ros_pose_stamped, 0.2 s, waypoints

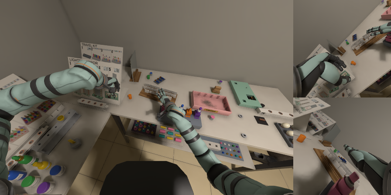R 532 -97 80, 45 18 -87, 88 6 47, 25, tips 47 87 63, 23 121 81, 4 129 86. L 459 161 252, 0 0 -100, -98 17 -1, 25, tips 13 -21 105, 20 -58 105, 5 -58 105. Base. Head 0 45. Camera 114 1 616, 65 0 -76, 0 -100 0
right_pose: {position: {x: 0.5317, y: -0.0969, z: 0.0803}, orientation: {x: 0.648, y: 0.718, z: 0.227, w: 0.111}}
right_gripper: {position: 0.0250}
right_thumb: {thumb_x: 0.0469, thumb_y: 0.0872, thumb_z: 0.0625}
right_index: {index_x: 0.0225, index_y: 0.1207, index_z: 0.0811}
right_middle: {middle_x: 0.0038, middle_y: 0.1288, middle_z: 0.0855}
left_pose: {position: {x: 0.4588, y: 0.1613, z: 0.2519}, orientation: {x: -0.642, y: 0.766, z: -0.003, w: 0.000}}
left_gripper: {position: 0.0245}
left_thumb: {thumb_x: 0.0126, thumb_y: -0.0210, thumb_z: 0.1048}
left_index: {index_x: 0.0203, index_y: -0.0579, index_z: 0.1052}
left_middle: {middle_x: 0.0051, middle_y: -0.0583, middle_z: 0.1054}
base: {forward: 0.0000, left: 0.0000, turn_left: 0.000}
head: {pan: 0.001, tilt: 0.786}

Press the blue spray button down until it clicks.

right_pose: {position: {x: 0.5315, y: -0.0976, z: 0.0836}, orientation: {x: 0.648, y: 0.718, z: 0.227, w: 0.112}}
right_gripper: {position: 0.0254}
right_thumb: {thumb_x: 0.0481, thumb_y: 0.0870, thumb_z: 0.0628}
right_index: {index_x: 0.0224, index_y: 0.1201, index_z: 0.0808}
right_middle: {middle_x: 0.0038, middle_y: 0.1287, middle_z: 0.0856}
left_pose: {position: {x: 0.4586, y: 0.1614, z: 0.2519}, orientation: {x: -0.642, y: 0.766, z: -0.003, w: 0.000}}
left_thumb: {thumb_x: 0.0127, thumb_y: -0.0209, thumb_z: 0.1049}
left_index: {index_x: 0.0203, index_y: -0.0580, index_z: 0.1052}
left_middle: {middle_x: 0.0059, middle_y: -0.0580, middle_z: 0.1054}
